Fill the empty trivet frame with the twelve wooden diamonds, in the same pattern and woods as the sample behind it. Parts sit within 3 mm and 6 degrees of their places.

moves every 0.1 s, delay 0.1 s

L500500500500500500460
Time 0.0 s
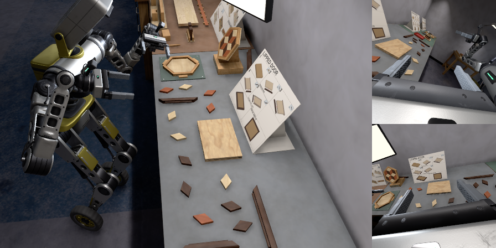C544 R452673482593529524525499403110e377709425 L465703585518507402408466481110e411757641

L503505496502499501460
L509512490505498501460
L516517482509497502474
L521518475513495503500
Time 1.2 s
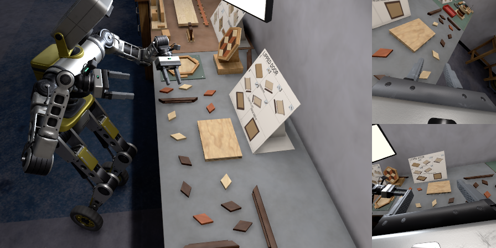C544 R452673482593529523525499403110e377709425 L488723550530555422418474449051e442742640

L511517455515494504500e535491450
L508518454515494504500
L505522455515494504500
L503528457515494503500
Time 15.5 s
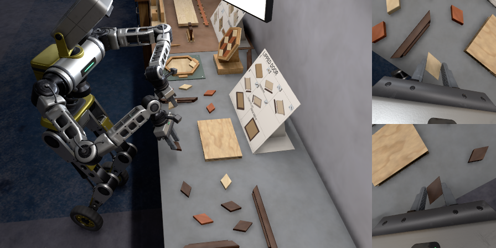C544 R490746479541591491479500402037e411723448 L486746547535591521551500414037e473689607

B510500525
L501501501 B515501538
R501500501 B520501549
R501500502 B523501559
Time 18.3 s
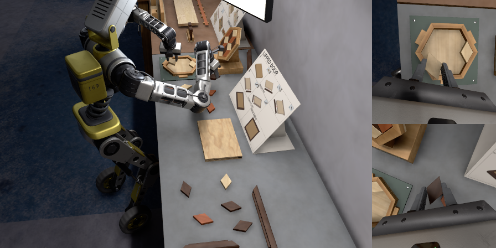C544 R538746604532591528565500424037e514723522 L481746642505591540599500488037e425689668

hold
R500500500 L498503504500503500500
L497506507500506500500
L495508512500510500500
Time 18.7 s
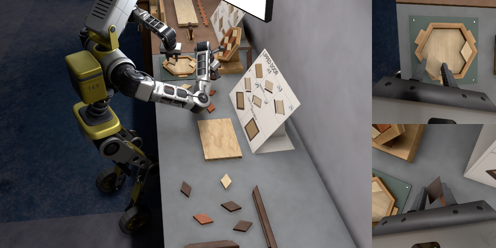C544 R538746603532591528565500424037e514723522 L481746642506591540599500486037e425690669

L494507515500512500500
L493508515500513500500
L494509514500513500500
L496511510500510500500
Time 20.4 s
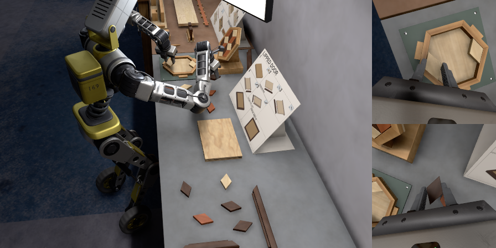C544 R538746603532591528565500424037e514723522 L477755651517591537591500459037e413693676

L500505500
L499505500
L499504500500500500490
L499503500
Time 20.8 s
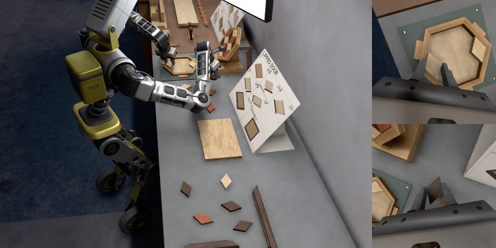C544 R538746603532591528565500424037e514723522 L477757651517591537591500459037e413694676

L499502500500500500510
L499501500500500500506
hold
hold
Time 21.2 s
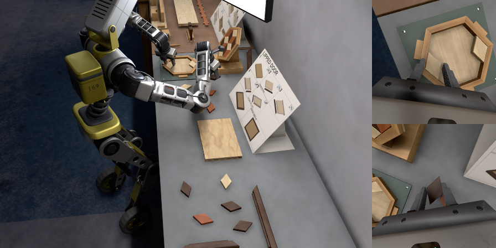C544 R538746603532591528565500424037e514723522 L477758651517591537591500458043e413695676

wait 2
R494500507500498500500 L499491502500501500508
R487500515500496500500 L497482506500502500500
R479500523500495500500 L492476516500503500500
R474500529500494500500 L487474526500504500500
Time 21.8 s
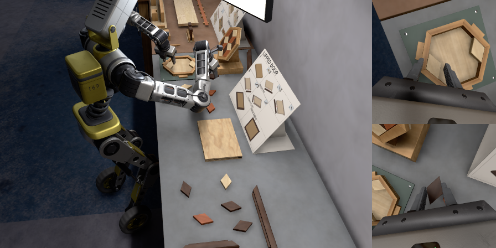C544 R535746607531591529567500426037e514723524 L476754652517591537590500457051e411693676

R469500535500493500500 L482475536501505500500
R466501539500492500500 L479478543501504500500e455491508
R465501541500492500500 L477486547500504500500e453494505
R465500541501492500500 L476495549500505500500
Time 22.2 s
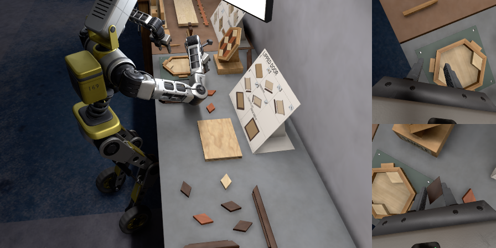C544 R522746621528591531575500434037e511723537 L469743667520591536587500451051e394689680

R464500540501492500500 L476500550501505500500
R464500540500493500500 L476500549501504500500
R464500540500493500500 L478500544501504500500
R465500540500492499500 L482500537501504500500
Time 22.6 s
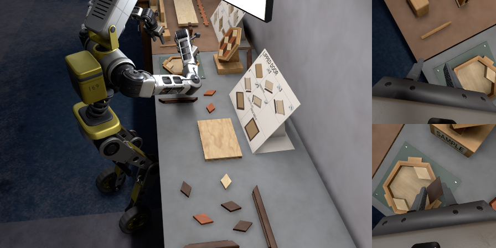C544 R507746640524591534582500442037e504721553 L459742688523591535584500445051e375690681

R466500538501492500500 L487500526500503500500
R468502536501493500500 L491500517500502500500
R471508533501493500500 L495500509
R475515528500493500500e478493519
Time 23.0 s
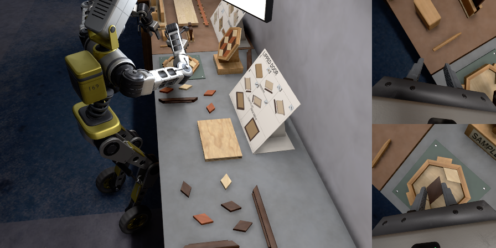C544 R492747657520591537588500452037e493716568 L453742701524591534581500441051e367691680

R483517519500494500500e485496512
R490515511501496500500
R496510505
hold
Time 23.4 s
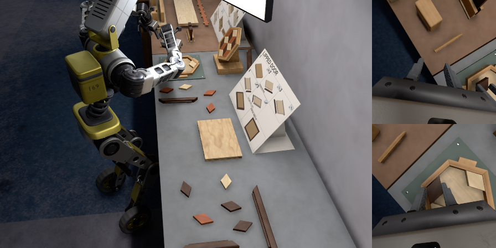C544 R484753666517591539592500460037e486715574 L453742702524591534581500441051e367691679

hold
hold
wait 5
R501502500
R501504499
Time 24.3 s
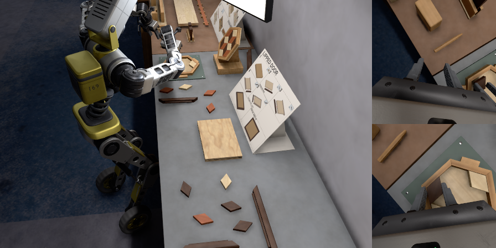C544 R484754666517590539592500460037e486715574 L453742702524591534581500441051e367691679

R501505499
R500505500
R499505500
R498505501500500500490
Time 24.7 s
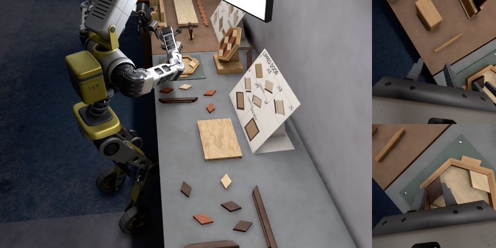C544 R485757666517591539592500460037e486716574 L453742702524591534581500441051e367691679

R498503501
R498502501500500500510
R499501501500500500506
hold
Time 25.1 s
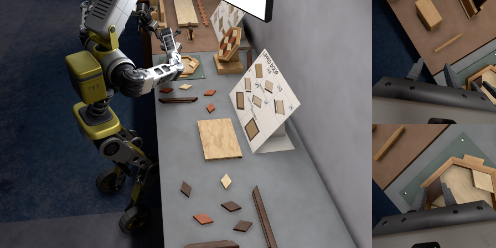C544 R484758667517591539592500460047e485716574 L453742702524591534581500441051e367691679

hold
hold
hold
R501491497500501500508 L502501493
R503482494500502500500 L504501485500501500500
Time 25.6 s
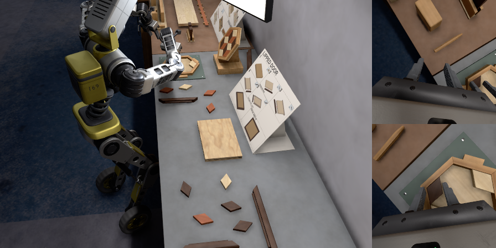C544 R484758666517591539592500460043e485716574 L453742701524591534581500441051e367691679

R507476485500502500500 L506501476500502500500
R512476475499503500500 L507501469500502500500e508495501
R517484465499503500500 L509502463500502500500
R520493458500503500500 L510501460500502500500
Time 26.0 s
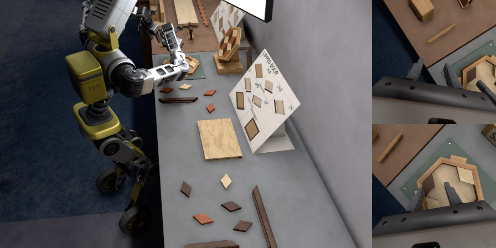C544 R487748658519591538590500456051e491714570 L455743690525591534580500439051e369691680

R522499455500504501500 L510502459500502500500
R523501453499504501500 L510501458500502500500
R523501452499503500500e522513459 L509502458499502500500
R523501452499503500500 L509502458499502500500
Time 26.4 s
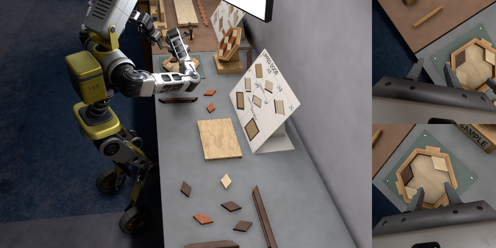C544 R497747638520591537588500452051e504719555 L459743671526591533578500437051e377690681

R522501452499503500500 L510502458500502500500
R522502452499503501500 L510502458500502500500
R523501452499503501500 L510501459
R523501452499503500500 L510501459499502500500e538495494
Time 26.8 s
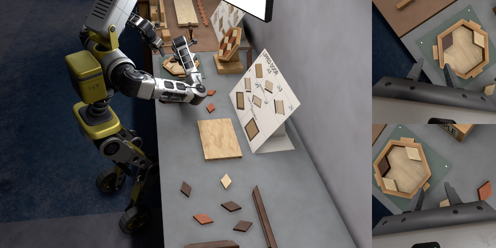C544 R506747617522591536585500448051e511723535 L463744653527591532576500435051e390689681

R523501452500504500500 L510502458
R522501452500504500500 L509502458500502500500
R523500453499503500500 L509501458500503500500
R523501453499503500500 L510501458
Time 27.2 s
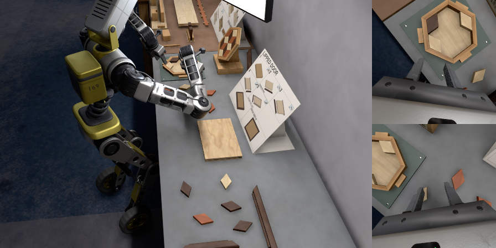C544 R516747596524591535583500444051e515723514 L467745635528591531574500433051e408688677

R522503453499503501500 L510502458500502501500
R522505453500503501500 L510502458500502501500e542498475
R521512456500503500500 L510502459499502500500e538499473
R519519460499503500500 L509501459499502500500e535501472
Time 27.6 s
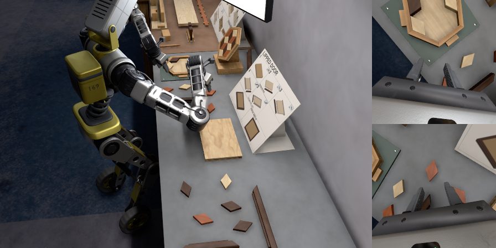C544 R525748576525591534580500440051e512720491 L471746616528591530572501431051e427688667

R516520467499503500500 L508502462499502500500e531501471
R513518474500503500500 L508503467500502500500e526502473
R508516483500503500500 L506510475500502500500
R505515490500503500500 L504518482
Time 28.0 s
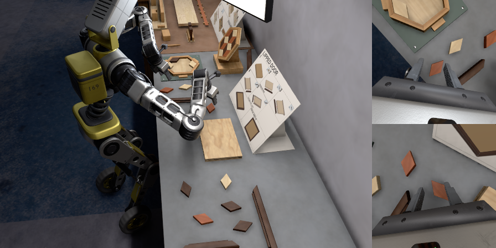C544 R531757562526591532577500436051e505716475 L474747600529591529570501429051e440688655

R502513496 L503521491500501499500
R501510498 L501519496
R500505499 L500512499
hold
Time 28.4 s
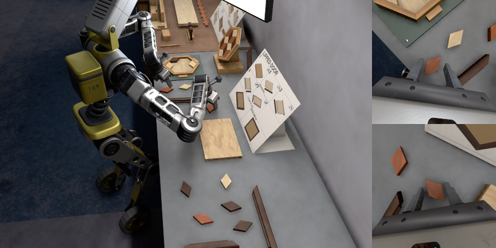C544 R532762560527591531576500435051e503716472 L475755597530591529569500428051e444693650

hold
hold
L500506499
L500513499500499500500
L500514499
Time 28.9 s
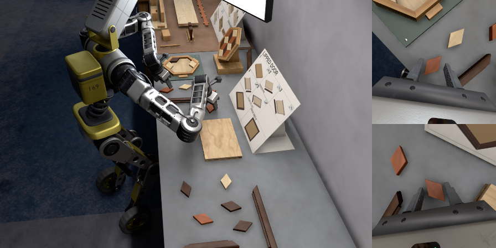C544 R532762560527591531576500435051e503716472 L475757596530591529569500428051e444694650

L499511500
L500507500
L500504500
L500502500
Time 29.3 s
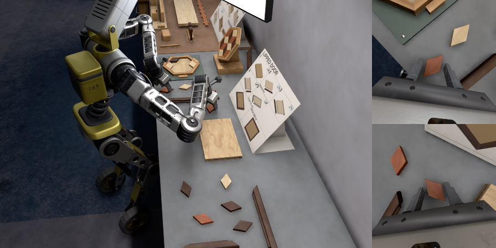C544 R532762560527591531576500435051e503716472 L475761596530591529570500429051e445697649

hold
hold
R500500500500500500483 L500500500499500500483
hold
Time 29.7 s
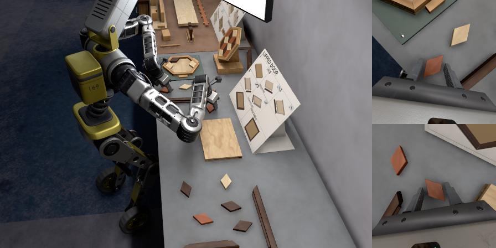C544 R532762560527591532576500435051e503716472 L475762596530591529570500428051e445698650

hold
R500500500500500500494 L500500500500500500494
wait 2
R499491502500496500500 L500491502501501500500
R497482506500492500500 L500482505501502500500
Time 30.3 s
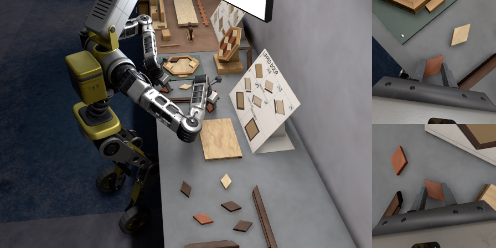C544 R532762560527591531576500435037e503716472 L475762596530591528570499428037e445698650

R492476514500487500500 L500476512500504500500
R486475523500484500500 L501474521500505500500
R481476531500482500500 L501475530500505501500
R478480536500482500500 L501477535500505501500
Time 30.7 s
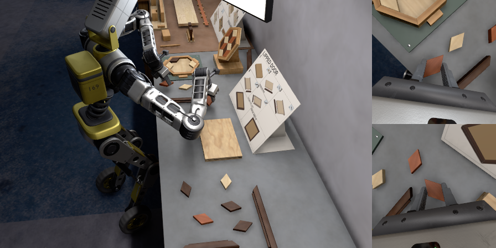C544 R529752566521591536586500449037e506716476 L475752602531591527566500425037e440692656

R476488540500482500500 L501478536500506500500
R475496542500482500500 L501481537500506500500e464486525
R475500542500483500500 L501489539500505500500
R475500541500483500500 L501497540500505500500
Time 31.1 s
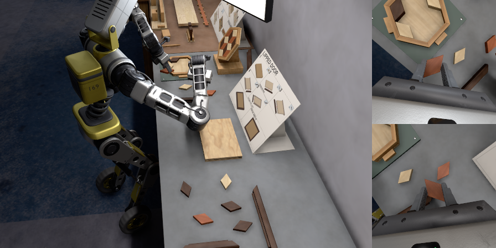C544 R519747583510591540597500475037e512720493 L476743617533591524559500419037e426685668

R475500541501482500500 L501500540500505500500
R474500541501482500500 L501500540500505500500
R474500541500482500500 L501500540501505500500
R475500541500483500500 L501500540501505499500
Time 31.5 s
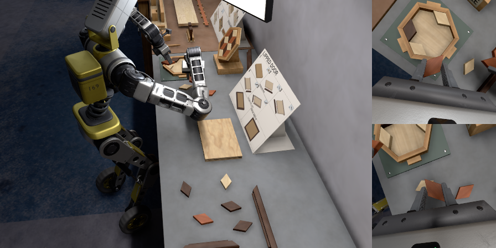C544 R508747602499591541600500502037e515723512 L477742635535591521553500415037e409686676

R475500540501483500500 L501500539500505499500
R475500540501482500500 L501500540500505500500
R476504539500482500500 L501500540500506500500e477500503
R477508537500483500500 L501500540500506500500
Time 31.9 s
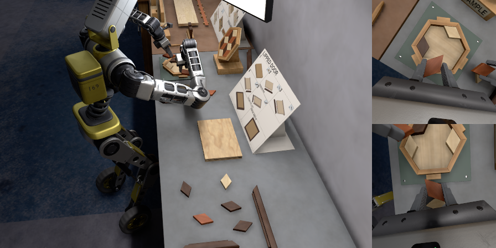C544 R497747620488591539596500529037e513722531 L478742652537591519546500411037e396688680

R479512533501483500500 L501500539500505500500
R483513527501483500500 L501500539500505500500
R488512519501487500500 L501500540500506500500
R492509511501492500500 L501500540501506500500
